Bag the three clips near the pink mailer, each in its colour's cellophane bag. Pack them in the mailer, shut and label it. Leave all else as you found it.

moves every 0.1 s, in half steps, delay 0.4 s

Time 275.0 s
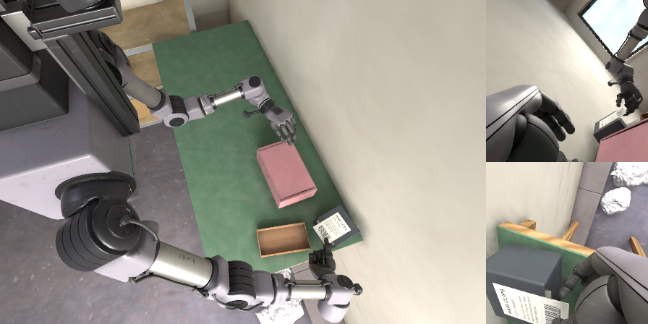C563 R565745291508503600500600497013t515527624i522566625m505544574r489540567l473538560e489677256 L535720382540574445453568557032t515477625i523430625m505430626r489460566l473462560e432690398

hold
Rt500504500i500496500
hold
Rt500504500i500496500
Rt500504500i500495500
hold
Rt500504500i500495500
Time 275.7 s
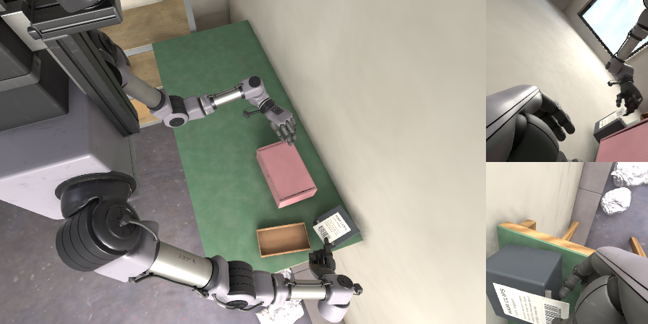C563 R565745291508503600500600496012t515528624i522566625m505544574r489540567l473538560e489677256 L535720382540574445453568557032t515477625i523430625m505430626r489460566l473462560e432690398

Rt500504500i500495500
Rt500504500i500495500
Rt500504500i500495500
Rt500504500i500495500
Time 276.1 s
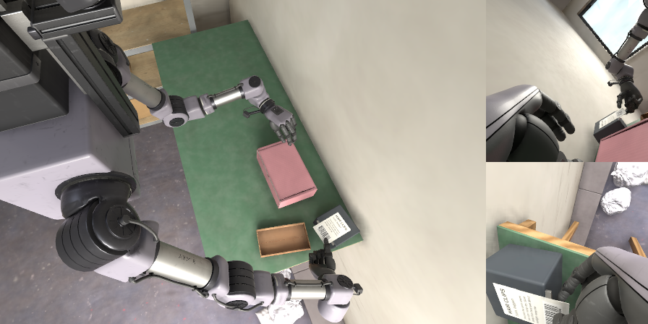C563 R565745291508504600500600496004t515533624i522560626m505544574r489540567l473538560e489677256 L535720382540574445453568557032t515477625i523430625m505430626r489460566l473462560e432690398

Rt500504500i500496500
Rt500504500
Rt500502499i500496498r500500499l500500499
Rt500506498i499491497m500500498r500500497l500500498
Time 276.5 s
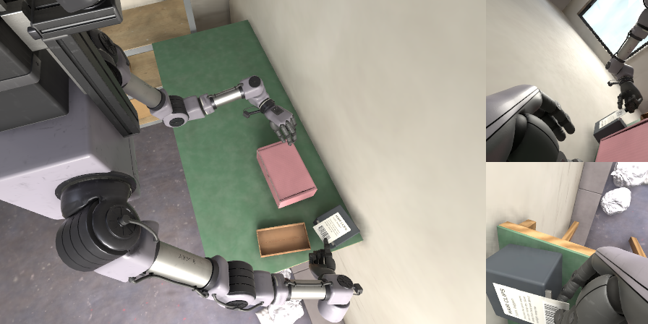C563 R565745291508504600500600496000t515537624i521554626m505544574r489540567l473538560e489677256 L535720382540574445453568557032t515477625i523430625m505430626r489460566l473462560e432690398

Rt501506497m500500497l500500497
Rt501508497m500500497r500500497
R498496500m500500497r500500497l500500498
R494488498500498500500t501508498m500500497r500500497l500500498
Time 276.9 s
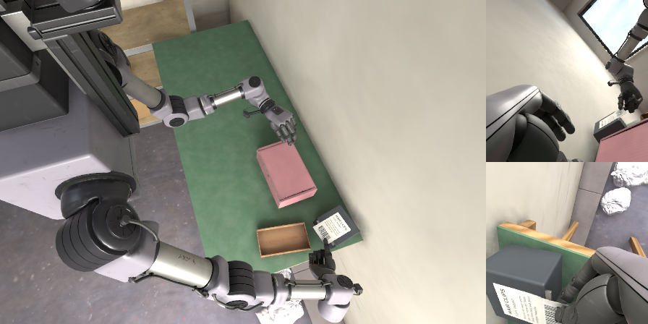C563 R565745291508504600500600496000t515539625i521552626m505544574r489540566l473538560e489677256 L535720382540574445453568557032t515477625i523430625m505430626r489460566l473462560e432690398

R488478493m500500497r500500497l500500498
R481470489i500496498m500500497r500500497l500500498
R476464498500502504500t502504499i500498499m500500497r500501498l500501498
R473460514501502510500t502505498i500497499m500500499
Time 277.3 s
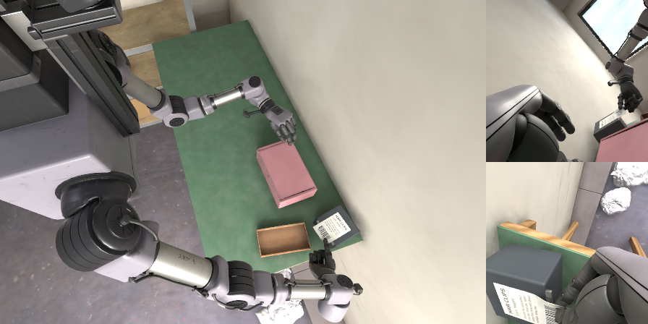C563 R565745291508504600500600496000t515539624i521549625m505544571r489540562l473538557e488677256 L535720382540574445453568557032t515477625i523430625m505430626r489460566l473462560e432690398

R469464542505504518500r500501500
R467472570506506528500t502508498i500497499
R466476588508508535500i499495498
R467476594507508537500t502508498m500501499r500500499l500501499
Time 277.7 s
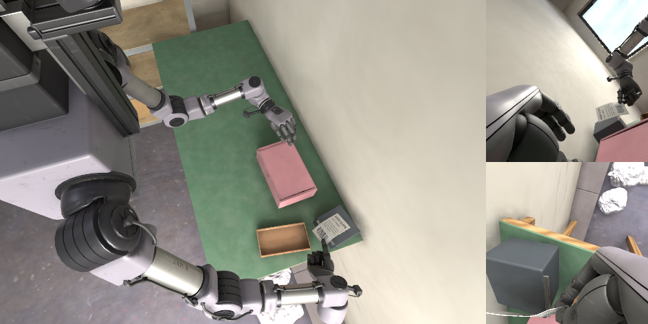C563 R561739290508504600499600496000t514539624i521548625m505544567r488541559l473538554e479681250 L535720382540574445453568557032t515477625i523430625m505430626r489460566l473462560e432690398

R467478592507508537500r500501499
R465480594507508537500t503507498m500501498
R461482592505508536500
R460484583505506536500
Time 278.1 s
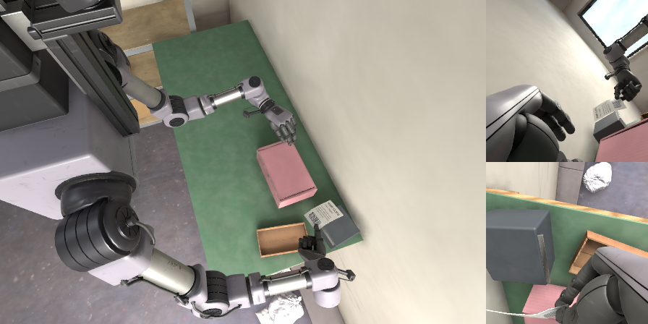C563 R554732304512503599479598500000t514540624i521549625m505544567r488542559l473539553e471686252 L535720382540574445453568557032t515477625i523430625m505430626r489460566l473462560e432690398

R458486581506506534500
R458488579506508534500
R456488579506508534500
R454488579506508534500
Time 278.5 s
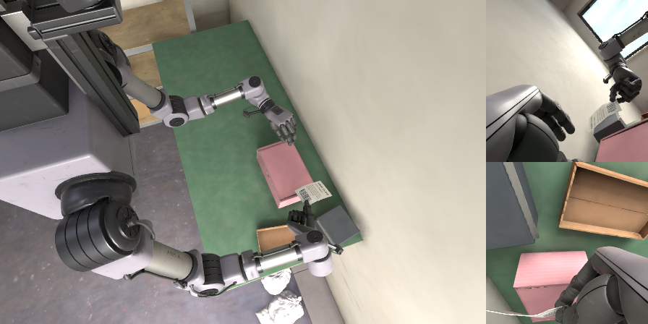C563 R546727324518503598453588506000t514540624i521549625m505545565r488542558l472540553e467690264 L535720382540574445453568557032t515477625i523430625m505430626r489460566l473462560e432690398

R459496571506506530500
R466506560506504526500
R479518539503504516500
R489528517501502508500
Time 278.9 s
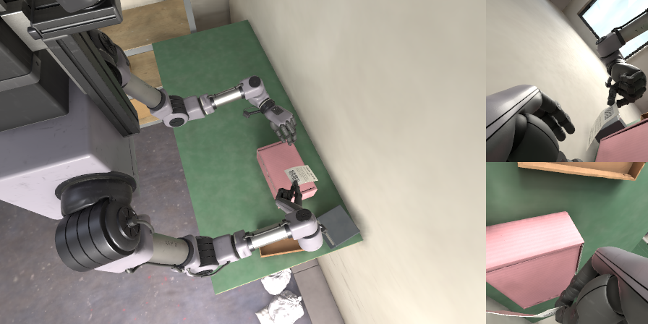C563 R537724341523504597432572513000t514540624i521549625m505545564r488542558l472540553e462693276 L535720382540574445453568557032t515477625i523430625m505430626r489460566l473462560e432690398

R494528502
R494522496
R494516498
R494512498
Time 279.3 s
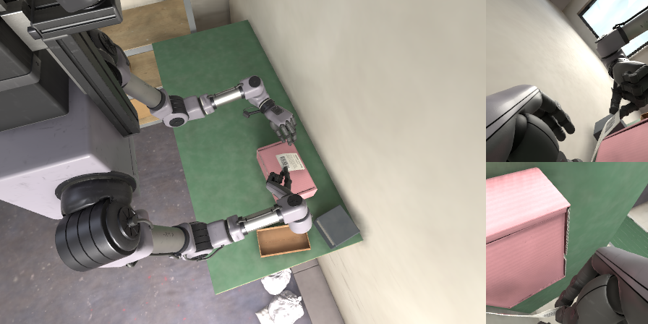C563 R530726354526506596420557518000t514540624i521549625m505545564r488542558l472540553e458693285 L535720382540574445453568557032t515477625i523430625m505430626r489460566l473462560e432690398

hold
hold
hold
hold
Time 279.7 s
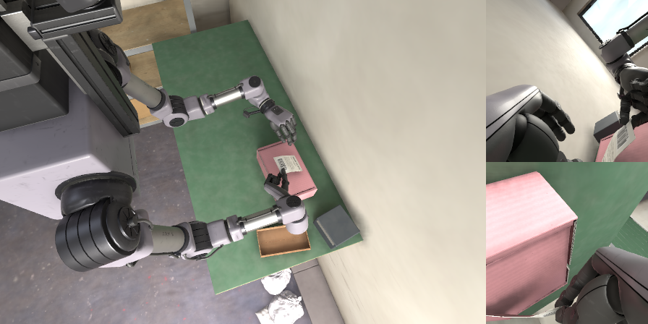C563 R528731354526506596420556519000t514540624i521549625m505545564r488542558l472540553e458693285 L535720382540574445453568557032t515477625i523430625m505430626r489460566l473462560e432690398

hold
L507504488
L516508477502500500500
Rt503508497r500500499 L527514462
L531518454
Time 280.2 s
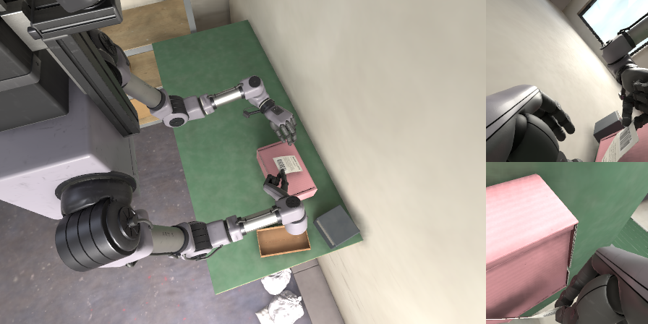C563 R528731354526506596420556519000t514540624i521549625m505545564r488542558l472540553e458693285 L535720382540574445453568557032t515477625i523430625m505430626r489460566l473462560e432690398

L531522452
L527526458
L520530471502498500500
L511532481
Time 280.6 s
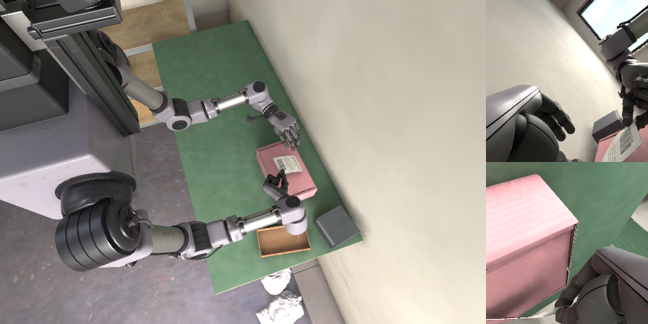C563 R528731354526506596420556519000t514540624i521549625m505545564r488542557l472540553e458693285 L539722376540574446453567557032t515477625i523430625m505430626r489460566l473462560e435690394

L505532488
L502528494
L502524498
L500522500
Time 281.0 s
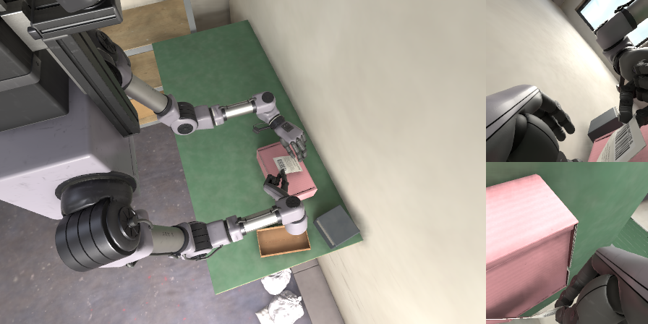C563 R528731354526506596420556519000t514540624i521549625m505545564r488542557l472540553e458693285 L544729368540574446453567557032t515477625i523430625m505430626r489460566l473462560e441688388

L500518500
L500518500
L500516500
R500500500 L500514500
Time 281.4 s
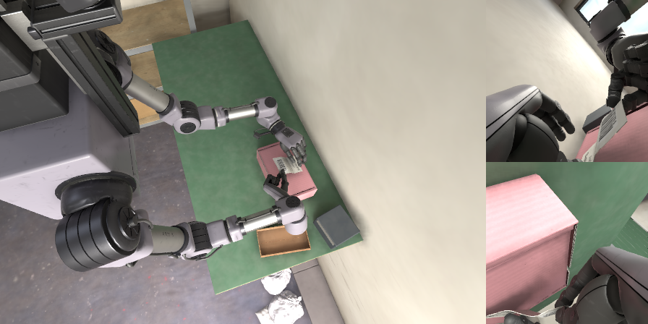C563 R528731354526506596420556519000t514540624i521549625m505545564r488542557l472540553e458693285 L545734366540574446453567558032t515477625i523430625m505430626r489460566l473462560e444687388

L498510500t498507501
hold
Lt497511502
Lt497512502
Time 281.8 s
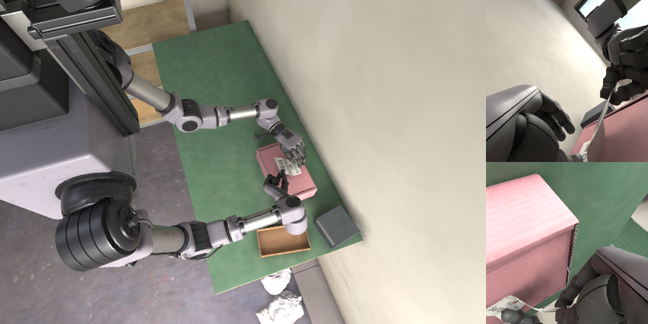C563 R528731354526506596420556519000t515539624i521549625m505545564r488542557l472540553e458693285 L545737366540574446453567558026t517471623i523430625m505430626r489460566l473462560e446685389

Lt496514502
Lt496515502
Lt496516502
Rt503507498i500497499 Lt495517502
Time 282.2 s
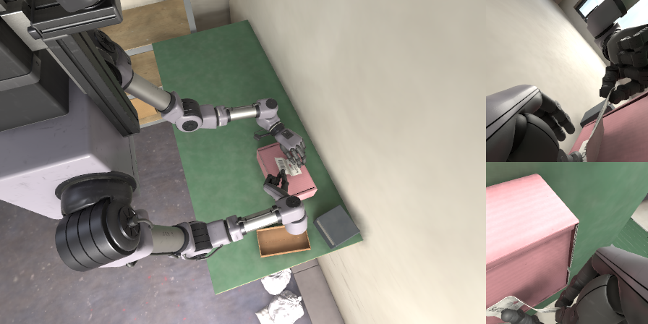C563 R528732354526506596420556519000t515539624i521548625m505545564r488542557l472540553e458693285 L545737367540574446453567558025t517469623i523430625m505430626r489460566l473462560e446685389

Rt501503499i500499499 Lt495518502
Rt500499500i500501500 Lt495519502
Lt495520502
Ri500502501 Lt495520502
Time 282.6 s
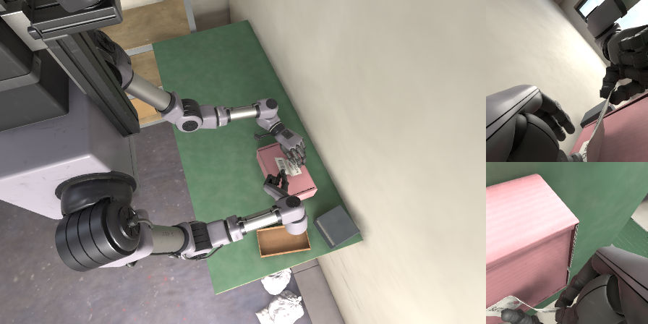C563 R528732354526506596420556519000t515539624i521549625m505545564r488542557l472540553e458693285 L545737366540574446453567557026t517471623i523430625m505430626r489460566l473462560e446685389

Rt501500500i500503501 Lt495521502
Rt500498500i500505502 Lt495522502
Rt500494499i501513502m500499502r500499502l500499502 Lt494522501
Rt500490499i501516499m500499505r500499505l500499504 Lt494523501
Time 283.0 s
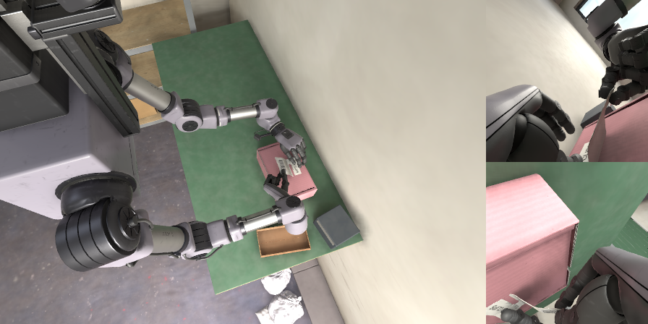C563 R528731354526506596420556519000t514537624i520548625m505545564r488542557l472540553e458693285 L545737366540574446453567557027t516472623i523430625m505430626r489460566l473462560e446685389

Rt501493500i502517498m500499507r500498506l500499504
Rt500497500i501513497m500500506r500499505l500499504 Lt494524501
Rm500500505r500499504l500499503
Rt500502501i500502500r500500503 Lt493525501
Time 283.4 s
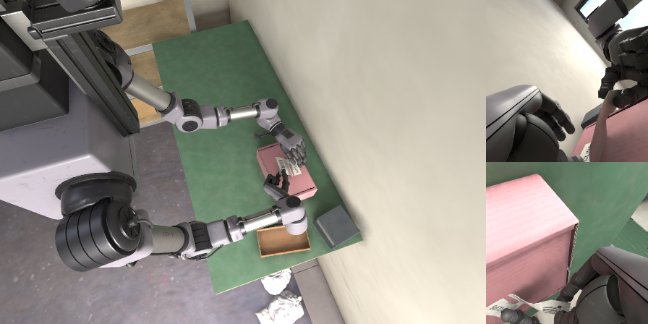C563 R528731354526506596420556519002t514534624i521556627m505544565r488542558l473539554e458693285 L545737366540574446453567557028t516473624i523430625m505430626r489460566l473462560e446685389

Rt501502501i500499501 Lt493526500
Ri500496501r500500501l500500501
Rt500501500i499495501 Lt493526500
Ri500494501 Lt493526500
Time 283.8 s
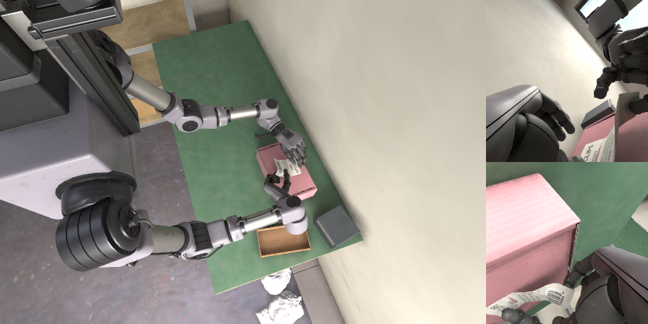C563 R528731354526506596420557519014t515529624i523571624m505544573r489540564l473538558e458693285 L546737366540574446453567557028t516473624i523430625m505430626r489460566l473462560e446685389

Ri500495501 Lt492527500
Ri500496500
Ri500497500
Ri500498500
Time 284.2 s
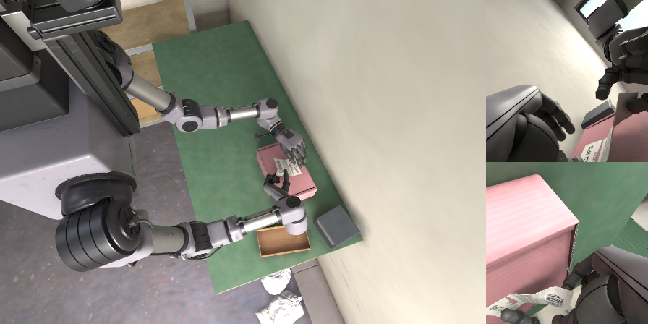C563 R528731354526506596420557519010t515530625i522567625m505544574r489540566l473538560e458693285 L546736366540574446453567557029t516474624i523430625m505430626r489460566l473462560e446685389

R496500500i500498500 Lt492527499
R494500498
R490500493 Lt492527499
R487500491 Lt493526500
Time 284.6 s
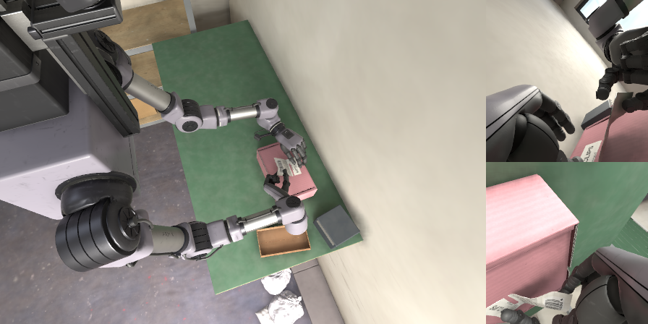C563 R528731354526506596420556519007t515531625i522562626m505544574r489540566l473538560e458693285 L546736366540574446453567557030t516474624i523430625m505430626r489460566l473462560e446685389

R483500489498500500500i500499499
R481500487 Lt492524500
R479500481500500500500
R480498473500500498500i500497499 Lt491523500
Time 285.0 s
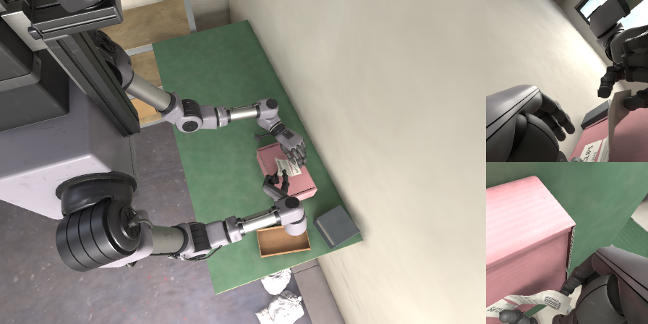C563 R527731353527506596420557519008t515531625i522562626m505544574r489540566l473538560e457694285 L546737366540574446453567557030t516475623i523430625m505430626r489460566l473462560e446686389

R480494465498500494500 Lt493522501
R481492457497498492500i500498499 Lt494521501
R488488443497498490500 L492508499500500502500t498522501i500501500
R499480432495498486500 L492498497t503503501i500505499m500504498r500499499l500500498
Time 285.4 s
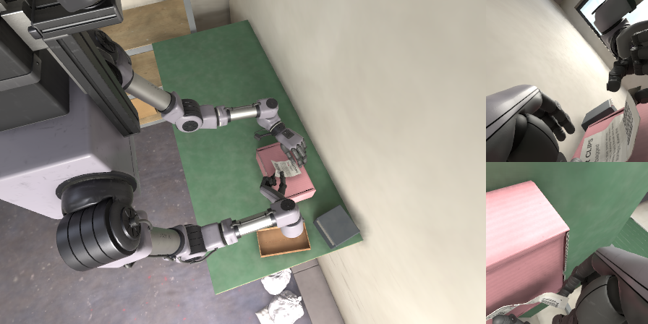C563 R525731351527506596420557519008t515531625i522562626m505544574r489540566l473538560e453695283 L546736366540574446453567557031t514476623i523430625m505430626r489460566l473462560e446686389

R503474424495498482500 L488486501t505491498i499508498m500508497r500500497l500500497
R505474424495498480500i500501501 L482474503498500500500t505483497i499509498m500509497r500500497
R506478436495500482500 L480462505i500505499m500505499r500500497l500500497
R507482454497500488500 L477462508t500506502i501493501m500493502r500500503l500500502
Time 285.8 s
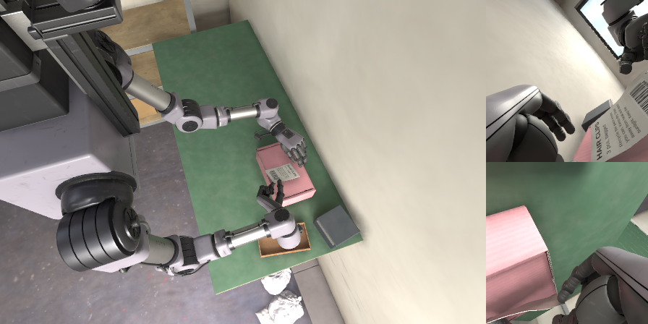C563 R522729340527507596425563517007t515531625i522560625m505544574r489540566l473538560e449696275 L546736366540574446452567557033t511478623i523430625m505430626r489460566l473462560e446686389

R504490478i500501500 L477470512i501491502
R501498492500500498500 L481480509
L490490503
hold
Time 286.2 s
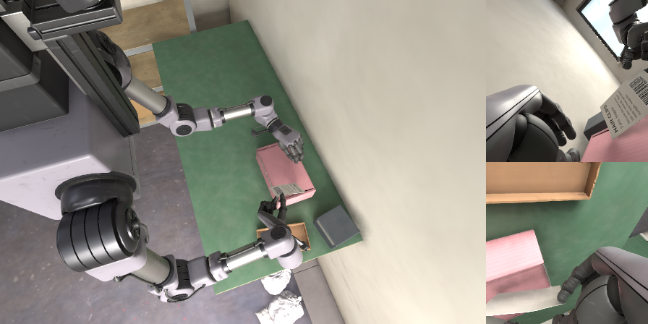C563 R524724325527507596434574513007t515531625i522561626m505544574r489540566l473538560e447695259 L542730367540574446452567557011t516465621i522439623m505439623r489460562l473462556e440689387

hold
hold
hold
hold
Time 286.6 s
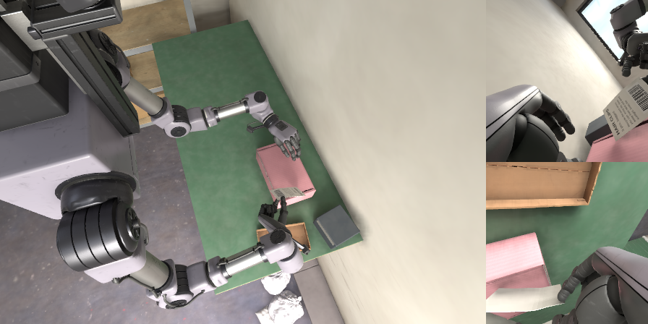C563 R524723323527507596435575513008t515531625i522562626m505544574r489540566l473538560e447694256 L538726369540574446452567557031t515476624i523430625m505430625r489460566l473462559e435691387

hold
hold
hold
hold
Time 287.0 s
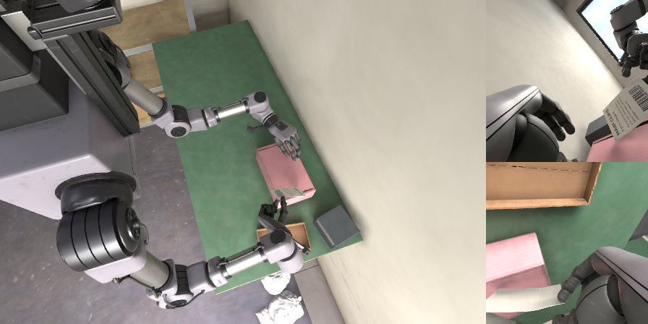C563 R524723324527507596435575513008t515531625i522562626m505544574r489540566l473538560e447694256 L539726368540574446452567556031t515476624i523430625m505430625r489460566l473462559e435691387

hold
hold
hold
hold
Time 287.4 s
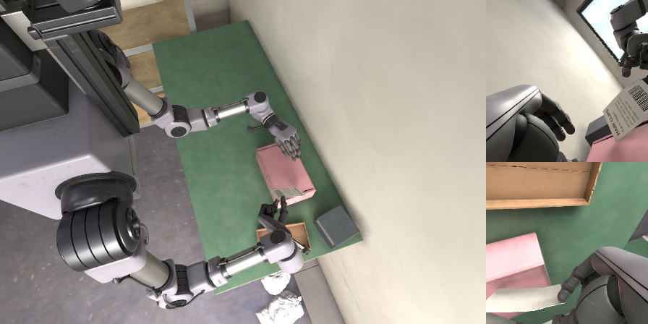C563 R524723324527507596435575513008t515531625i522562626m505544574r489540566l473538560e447694256 L539726368540574446452567556031t515476624i523430625m505430625r489460566l473462559e435691387

hold
hold
hold
hold
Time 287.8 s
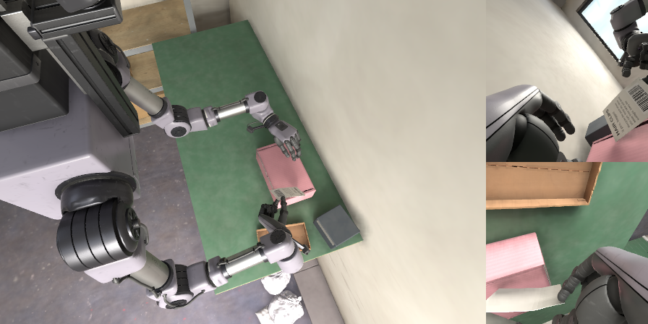C563 R524723324527507596435575513008t515531625i522562626m505544574r489540566l473538560e447694256 L539726368540574446452567556031t515476624i523430625m505430625r489460566l473462559e435691387

hold
Ri500499500
hold
hold
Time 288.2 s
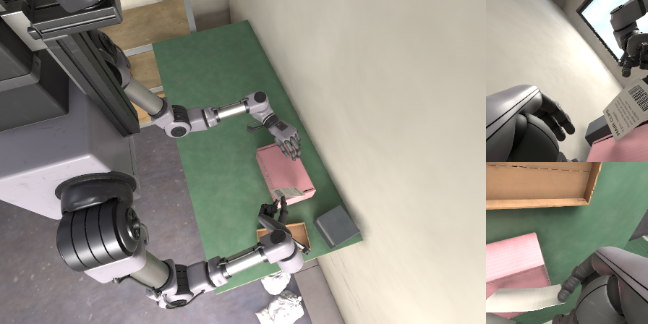C563 R524723324527507596435575513008t515531625i522562626m505544574r489540566l473538560e447694256 L539726368540574446452567556031t515476624i523430625m505430625r489460566l473462559e435691387

hold
hold
hold
Ri500501500
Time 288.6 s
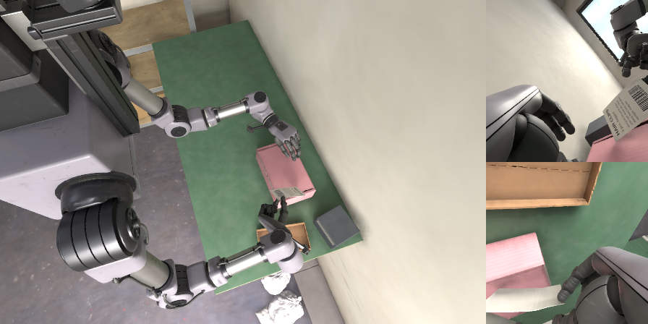C563 R524723324527507596435575513007t515531625i522561626m505544574r489540566l473538560e447694256 L539726368540574446452567556031t515476624i523430625m505430625r489460566l473462559e435691387

hold
hold
hold
hold
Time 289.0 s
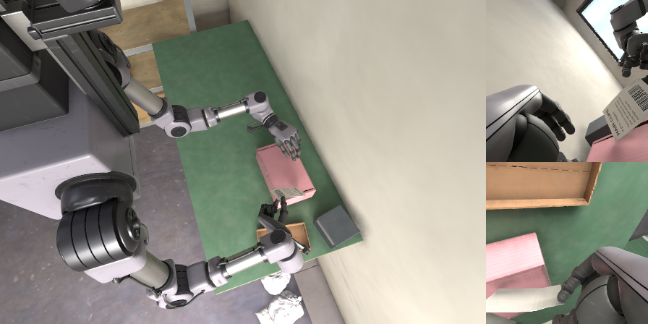C563 R524723324527507596435575513007t515531625i522561626m505544574r489540566l473538560e447694256 L539726368540574446452567556031t515476624i523430625m505430625r489460566l473462559e435691387

hold
hold
hold
hold
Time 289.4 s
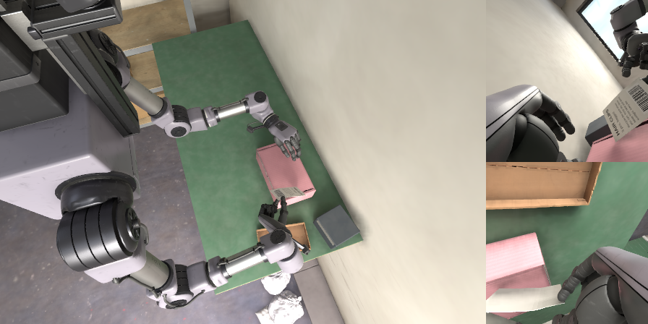C563 R524723324527507596435575513008t515531625i522562626m505544574r489540566l473538560e447694256 L539726368540574446452567556031t515476624i523430625m505430625r489460566l473462559e435691387

hold
hold
hold
Ri500500499
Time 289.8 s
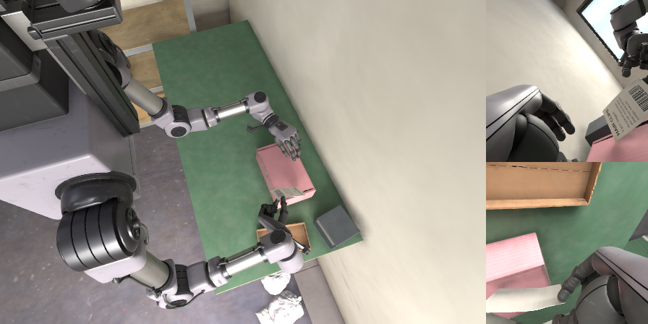C563 R524723324527507596435575513008t515531625i522562626m505544574r489540566l473538560e447694256 L539726368540574446452567556031t515476624i523430625m505430625r489460566l473462559e435691387

hold
hold
hold
hold
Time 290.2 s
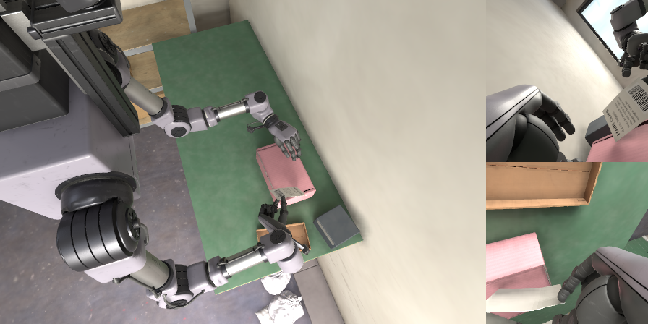C563 R524723324527507596435575513007t515531625i522562626m505544574r489540566l473538560e447694256 L539726368540574446452567556031t515476624i523430625m505430625r489460566l473462559e435691387

Ri500500501
hold
Ri500499501
hold
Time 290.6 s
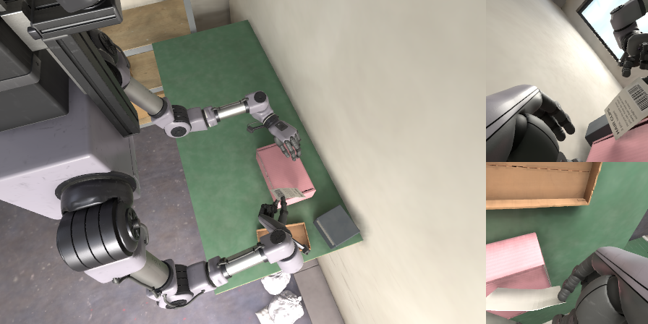C563 R524723324527507596435575513007t515531625i522562625m505544574r489540566l473538560e447694256 L539726368540574446452567556031t515476624i523430625m505430625r489460566l473462559e435691387

hold
hold
hold
hold
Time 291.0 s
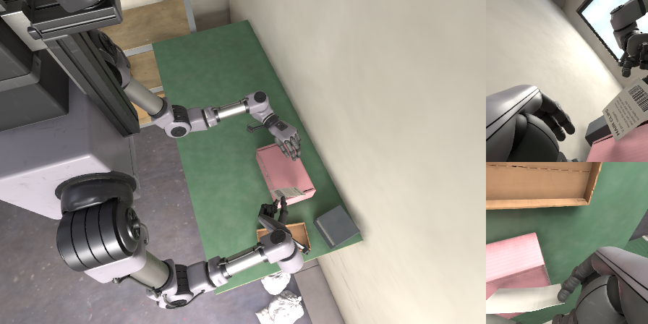C563 R524723324527507596435575513007t515531625i522562626m505544574r489540566l473538560e447694256 L539726368540574446452567556031t515476624i523430625m505430625r489460566l473462559e435691387

hold
hold
hold
hold
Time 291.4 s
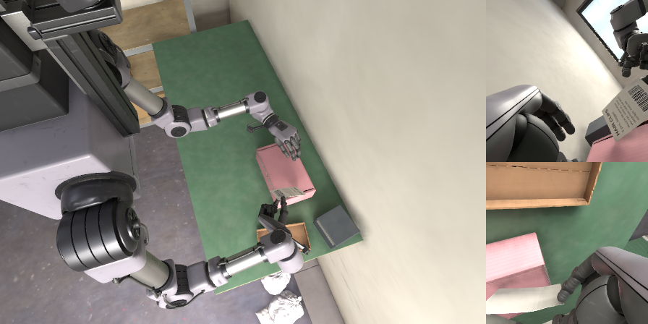C563 R524723324527507596435575513007t515531625i522561626m505544574r489540566l473538560e447694256 L539726368540574446452567556031t515476624i523430625m505430625r489460566l473462559e435691387

Ri500501499
hold
hold
hold
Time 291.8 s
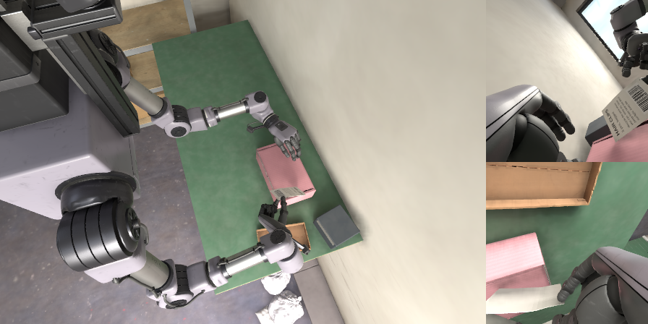C563 R524723324527507596435575513007t515531625i522561626m505544574r489540566l473538560e447694256 L539726368540574446452567556031t515476624i523430625m505430625r489460566l473462559e435691387

hold
hold
hold
Ri500500501
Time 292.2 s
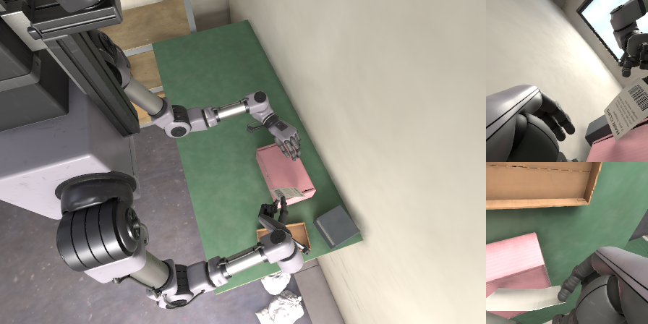C563 R524723324527507596435575513008t515531625i522562625m505544574r489540566l473538560e447694256 L539726368540574446452567556031t515476624i523430625m505430625r489460566l473462559e435691387

hold
hold
Ri500499500
hold
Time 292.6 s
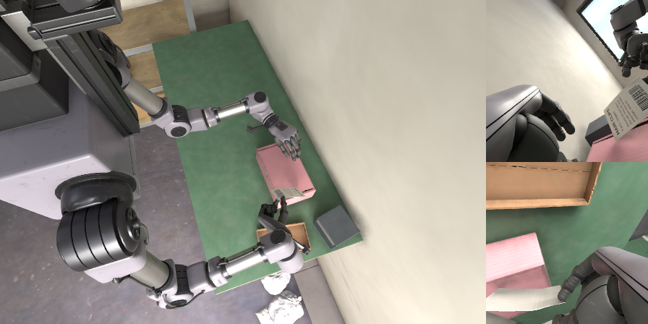C563 R524723324527507596435575513008t515531625i522562625m505544574r489540566l473538560e447694256 L539726368540574446452567556031t515476624i523430625m505430625r489460566l473462559e435691387

hold
hold
hold
hold
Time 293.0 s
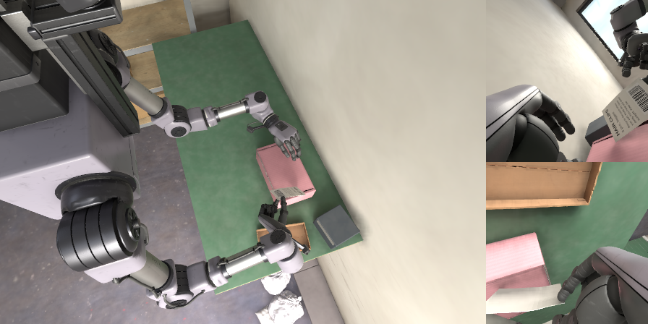C563 R524723324527507596435575513007t515531625i522562626m505544574r489540566l473538560e447694256 L539726368540574446452567556031t515476624i523430625m505430625r489460566l473462559e435691387

hold
hold
hold
hold
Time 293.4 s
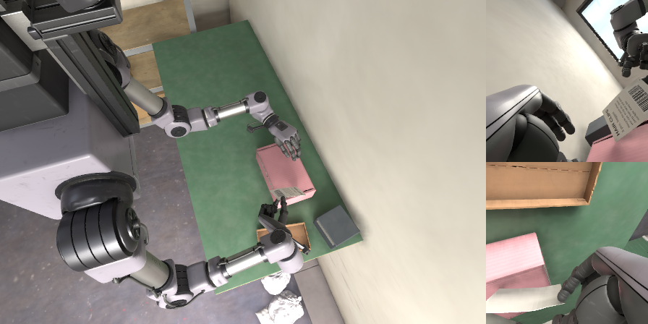C563 R524723324527507596435575513007t515531625i522562626m505544574r489540566l473538560e447694256 L539726368540574446452567556031t515476624i523430625m505430625r489460566l473462559e435691387

hold
hold
hold
Ri500500499
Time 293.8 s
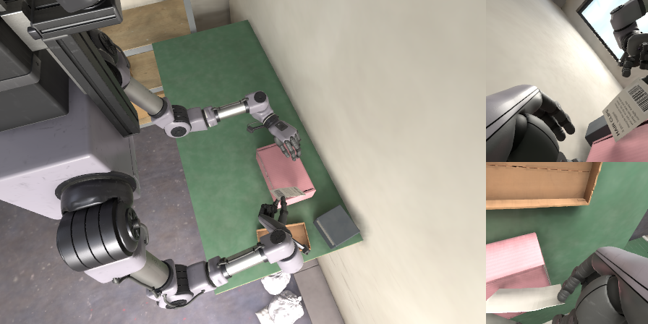C563 R524723324527507596435575513007t515531625i522562626m505544574r489540566l473538560e447694256 L539726368540574446452567556031t515476624i523430625m505430625r489460566l473462559e435691387

hold
hold
hold
hold
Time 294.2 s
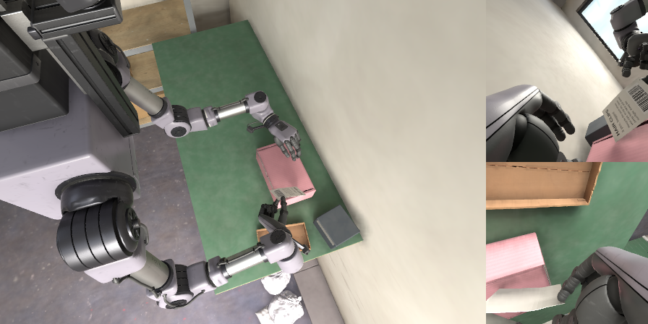C563 R524723324527507596435575513007t515531625i522562626m505544574r489540566l473538560e447694256 L539726368540574446452567556031t515476624i523430625m505430625r489460566l473462559e435691387

hold
Ri500500501
hold
hold
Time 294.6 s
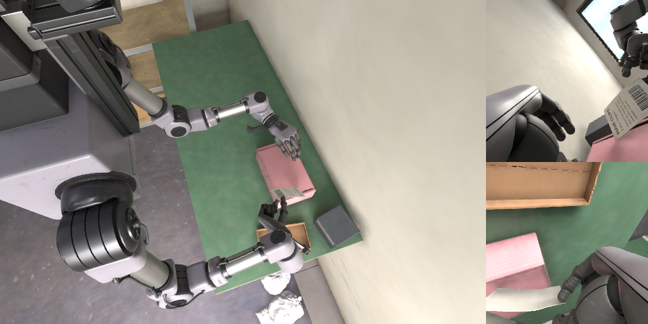C563 R524723324527507596435575513007t515531625i522562625m505544574r489540566l473538560e447694256 L539726368540574446452567556031t515476624i523430625m505430625r489460566l473462559e435691387

hold
hold
hold
hold
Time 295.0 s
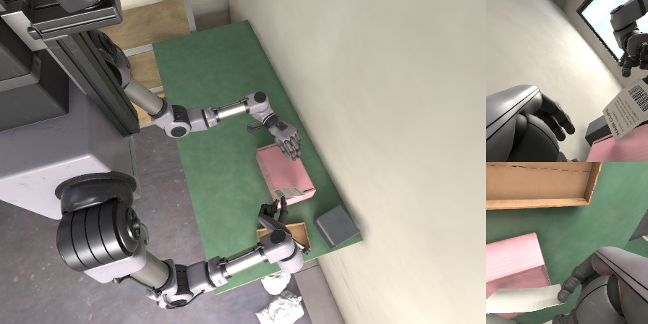C563 R524723324527507596435575513007t515531625i522562626m505544574r489540566l473538560e447694256 L539726368540574446452567556031t515476624i523430625m505430625r489460566l473462559e435691387

hold
hold
hold
hold
